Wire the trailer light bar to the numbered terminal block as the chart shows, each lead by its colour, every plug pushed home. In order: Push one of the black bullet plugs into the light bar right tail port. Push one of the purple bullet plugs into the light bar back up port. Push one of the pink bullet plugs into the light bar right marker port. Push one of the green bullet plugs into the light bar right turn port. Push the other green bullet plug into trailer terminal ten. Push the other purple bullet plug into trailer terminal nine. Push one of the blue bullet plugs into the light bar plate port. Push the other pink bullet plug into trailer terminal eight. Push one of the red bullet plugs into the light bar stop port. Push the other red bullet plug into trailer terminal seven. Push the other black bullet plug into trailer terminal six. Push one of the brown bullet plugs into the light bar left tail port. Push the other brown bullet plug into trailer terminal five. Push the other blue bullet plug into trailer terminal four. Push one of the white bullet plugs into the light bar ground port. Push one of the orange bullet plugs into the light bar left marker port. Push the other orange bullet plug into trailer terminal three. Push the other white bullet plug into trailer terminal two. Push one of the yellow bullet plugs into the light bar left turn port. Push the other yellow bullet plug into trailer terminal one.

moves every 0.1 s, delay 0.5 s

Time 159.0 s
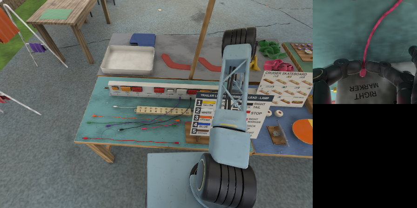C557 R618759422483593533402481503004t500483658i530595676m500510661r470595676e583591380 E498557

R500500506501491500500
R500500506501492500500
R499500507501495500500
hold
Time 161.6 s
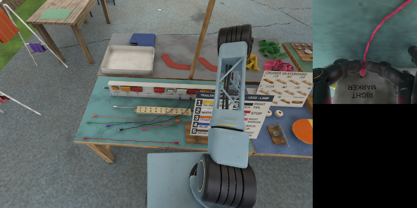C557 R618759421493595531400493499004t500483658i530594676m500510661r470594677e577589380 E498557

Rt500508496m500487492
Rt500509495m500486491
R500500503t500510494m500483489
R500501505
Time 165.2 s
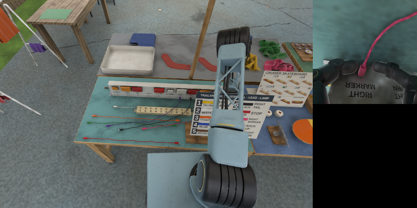C557 R618760424489595530402494484025t500475658i530619661m500523660r470621660e578591381 E498557

hold
R500494498
R502481494
R499466491
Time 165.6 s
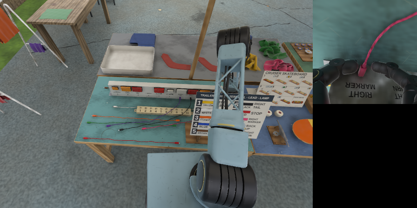C557 R618760424489595530402494484023t500475658i530624657m500522660r470623659e578591381 E498557

R490454489
R473456488500498500500
R452470488500494500500
R436485487499489500500
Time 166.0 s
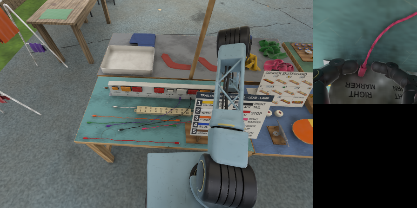C557 R618759423489595530402494484023t500475658i530625657m500522660r470625657e578591380 E498557

R428493488499483500500
R428494488499478500500
R429495487499474500500
R430496488499472500500
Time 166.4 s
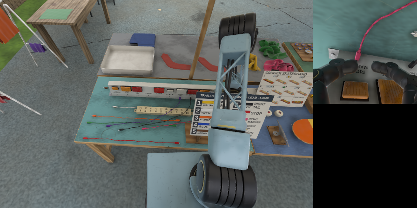C557 R614744420489595530402494483023t500475658i530625657m500522660r470625657e573576376 E498557

R429497489499470500500
R429497488499469500500
R429497489500468500500
R429498488500468500500
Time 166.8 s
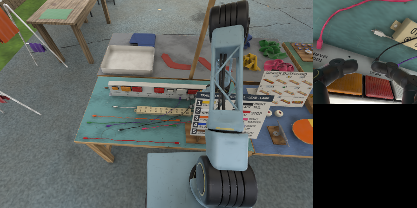C557 R588739414483595527407494462023t500475658i530625657m500522660r470625657e559567373 E498557

R429499488500468500500
R428499488499469500500
R429500488500471499500
R428500489500473499500
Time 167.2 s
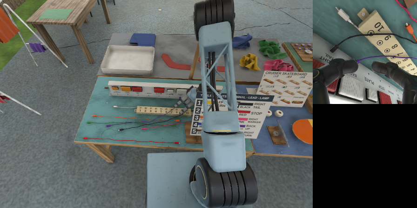C557 R560737409475595518430495429023t500475658i530625657m500522660r470625657e545563371 E498557

R428500488500475500500
R428500488499479500500
R429500487500484500500
R429500487500489500500
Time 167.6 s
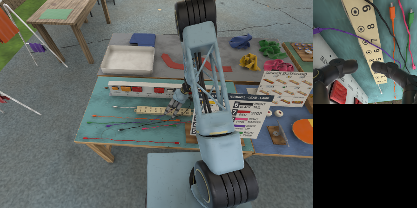C557 R531737404470595505468495405023t500475658i530625657m500522660r470625657e529562368 E498557

R429499487
R429500487
R428500487
R428500486
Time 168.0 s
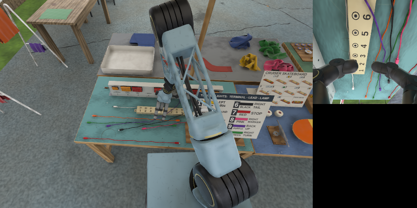C557 R503737399471595495502495400023t500475658i530625657m500522660r470625657e511563363 E498557

R428500487
R429501487
R429503487
R429504487
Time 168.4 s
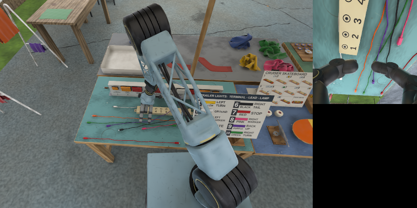C557 R474737394472596492512495401023t500475658i530625657m500522660r470625657e493564354 E498557

R430505486
R430506487
R429507487501499501500
R429507487
